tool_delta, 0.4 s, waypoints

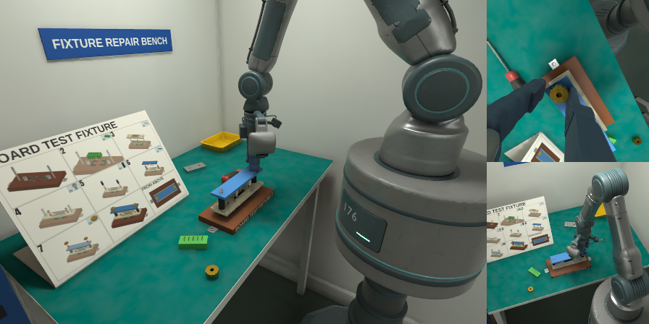R 32 373 750, -1 100 0, 13 0 -99, 39. Base. Camera 483, 0 43 90, 100 0 0

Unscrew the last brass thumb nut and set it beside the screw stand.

R488490501500500608500 B500500500
